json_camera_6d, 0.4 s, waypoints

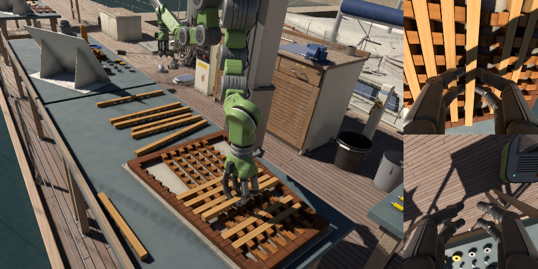R -246 -513 1840, -7 85 53, 28 52 -81, 23, tips 18 -19 146, 18 19 146, -18 19 146, -18 -19 146. L 109 185 842, 1 90 43, 61 34 -72, 11, tips 18 13 145, 18 -14 146, -18 -14 145, -18 13 146. Base. Camera 633, 7 -85 -52
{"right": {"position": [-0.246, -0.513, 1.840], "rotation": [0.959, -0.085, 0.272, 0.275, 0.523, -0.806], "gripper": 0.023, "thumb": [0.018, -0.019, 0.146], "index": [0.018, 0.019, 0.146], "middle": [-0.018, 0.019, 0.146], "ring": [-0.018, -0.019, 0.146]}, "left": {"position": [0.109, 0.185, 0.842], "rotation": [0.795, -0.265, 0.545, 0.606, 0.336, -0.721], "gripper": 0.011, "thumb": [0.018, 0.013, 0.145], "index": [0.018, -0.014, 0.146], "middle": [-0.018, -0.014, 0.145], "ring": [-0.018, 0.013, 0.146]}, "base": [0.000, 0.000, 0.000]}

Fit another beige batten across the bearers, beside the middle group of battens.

{"right": {"position": [-0.246, -0.512, 1.840], "rotation": [0.959, -0.085, 0.272, 0.275, 0.522, -0.807], "gripper": 0.023, "thumb": [0.018, -0.019, 0.147], "index": [0.018, 0.019, 0.147], "middle": [-0.018, 0.019, 0.147], "ring": [-0.018, -0.019, 0.147]}, "left": {"position": [0.107, 0.189, 0.847], "rotation": [0.796, -0.272, 0.540, 0.605, 0.394, -0.692], "gripper": 0.000, "thumb": [0.018, -0.012, 0.132], "index": [0.018, 0.023, 0.122], "middle": [-0.018, 0.022, 0.123], "ring": [-0.018, -0.023, 0.124]}, "base": [0.000, 0.000, 0.001]}
